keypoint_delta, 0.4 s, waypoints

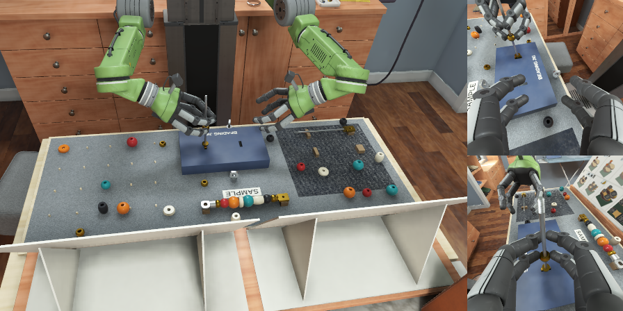R -31 623 735, 88 47 0, -1 1 -100, 0, tips 18 -5 146, 18 8 146, -18 14 147, -18 -16 146. L 118 647 802, -81 58 11, 14 0 99, 68, tips 18 46 147, 18 -39 147, -18 -35 147, -18 36 147. Base. Camera 757, 4 71 70, 100 -6 0

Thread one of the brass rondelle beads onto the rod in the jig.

R500551501499501501499501492t500503498i500496498m500496498r500505499 L528479520555547488543547547t500482500i500513500m500510500r500489500 B500500500
